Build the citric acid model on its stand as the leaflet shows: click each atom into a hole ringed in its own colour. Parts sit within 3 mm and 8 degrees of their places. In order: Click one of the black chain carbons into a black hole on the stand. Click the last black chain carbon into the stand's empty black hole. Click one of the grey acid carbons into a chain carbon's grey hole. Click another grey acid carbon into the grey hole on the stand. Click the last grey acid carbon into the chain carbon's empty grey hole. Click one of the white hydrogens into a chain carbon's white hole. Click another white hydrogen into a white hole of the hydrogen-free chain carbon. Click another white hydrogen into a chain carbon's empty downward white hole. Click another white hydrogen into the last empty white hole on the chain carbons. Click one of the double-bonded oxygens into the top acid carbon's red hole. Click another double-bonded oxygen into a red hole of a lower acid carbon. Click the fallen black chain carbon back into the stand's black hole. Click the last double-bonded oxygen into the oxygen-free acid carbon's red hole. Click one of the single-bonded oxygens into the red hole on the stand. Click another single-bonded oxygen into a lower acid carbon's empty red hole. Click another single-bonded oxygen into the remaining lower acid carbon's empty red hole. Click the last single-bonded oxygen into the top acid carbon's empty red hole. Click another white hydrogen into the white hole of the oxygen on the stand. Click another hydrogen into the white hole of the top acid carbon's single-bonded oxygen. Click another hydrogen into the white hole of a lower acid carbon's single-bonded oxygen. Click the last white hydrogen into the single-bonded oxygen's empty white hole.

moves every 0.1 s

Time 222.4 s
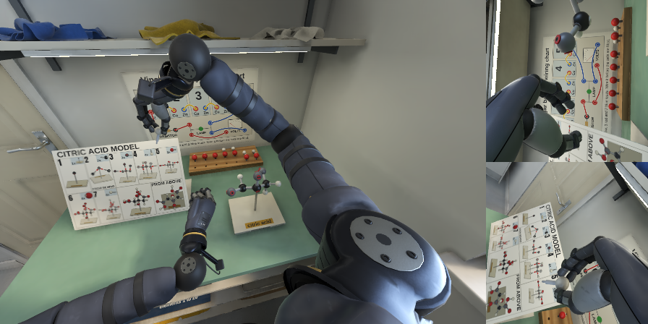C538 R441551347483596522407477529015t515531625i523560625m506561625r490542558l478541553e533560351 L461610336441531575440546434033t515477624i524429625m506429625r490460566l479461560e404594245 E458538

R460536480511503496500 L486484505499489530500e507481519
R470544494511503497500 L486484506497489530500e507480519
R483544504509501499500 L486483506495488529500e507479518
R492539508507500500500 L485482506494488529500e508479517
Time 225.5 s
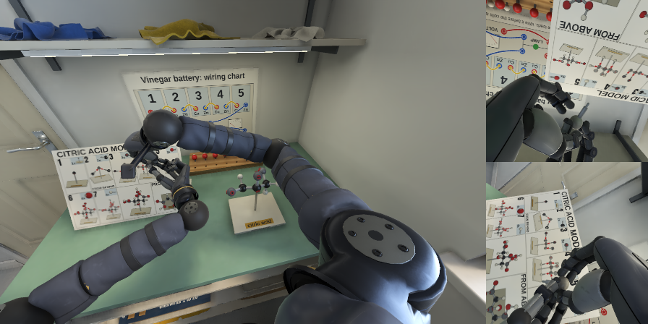C538 R429576347488591540407475527015t515531625i523560625m506561625r490542558l479541553e526571348 L433580347419454537486453413033t515477624i524429625m506429625r490460566l479461560e413588255 E458538

L491494504
L495496502
L498499501
L500500500
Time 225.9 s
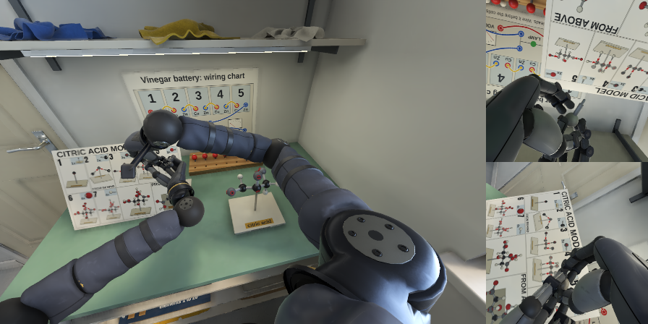C538 R429576347488591540407475527015t515531625i523560625m506561625r490542558l479541553e526571348 L430579348419454537486453413033t515477624i524429625m506429625r490460566l479461560e412587255 E458538

Lt500497500i500505500m500505500
hold
Li500505500m500505500
Lt500497500i500505500m500505500
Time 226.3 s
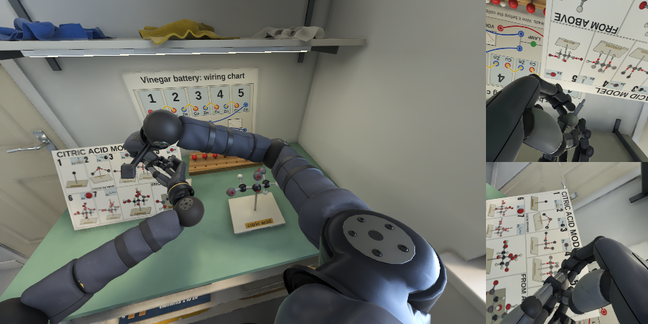C538 R429576347488591540407475527015t515531625i523560625m506561625r490542558l479541553e526571348 L430579348419454537486453413026t515475624i524434625m506434625r490460566l479461560e412587255 E458538

Lt500497500i500505500m500505500
Lt500497500i500505500m500505500
Lt500496500i500505500m500505500
Rt499506498m500497499 Lt500496500i500500499m500505500
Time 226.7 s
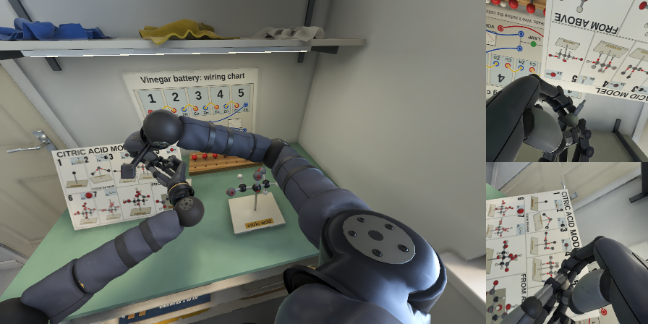C538 R429576347488591540407475527015t515531625i523560625m506561625r490542558l479541553e526571348 L430579348419454537486453413017t515471624i524438626m506440625r490460566l479461560e412587255 E458538

Lt500496500i500499500m500505500
Lt500499499i500503499m500501499
Lt500495498i499507499m500502498r500500499l500500498
Lt500496499i499505499r500500497l500500497
